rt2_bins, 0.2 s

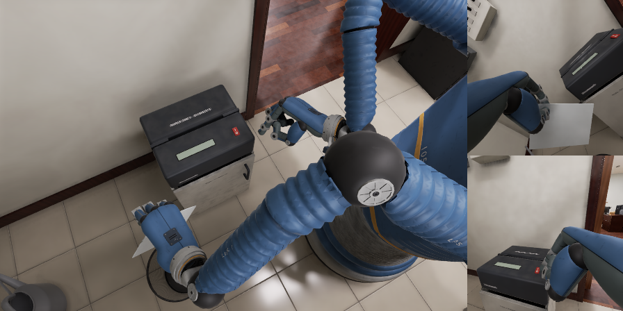R 603 -4 732, 60 24 -77, 66 -69 30, 0, tips 37 70 129, 32 77 198, 10 70 120, -18 65 107. L 815 406 712, 43 0 -90, -71 62 -34, 0, tips 33 -77 186, 40 -99 196, 8 -95 193, -22 -116 194. Camera 566 483 1593, 12 -39 -92, -95 -31 1

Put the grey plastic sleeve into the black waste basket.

0 128 128 128 128 128 128 255 128 128 128 128 128 128 128 128 128 128 128 128 124 143 93 149 122 133 255 128 128 128 128 128 128 128 128 128 128 128 128
